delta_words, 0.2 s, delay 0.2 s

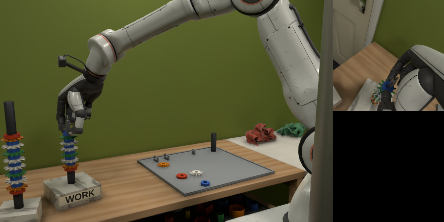R -295 252 955, -13 98 -17, -64 5 77, 14, tips 25 40 155, 25 88 157, 9 62 96, -14 58 85, -31 57 77. Base. Camera 448, 0 19 98, 100 1 0

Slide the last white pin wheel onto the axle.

R right 17 up 12 away 14 open 14t498490503i498513500m500500506r500500503l501499503 B500500500
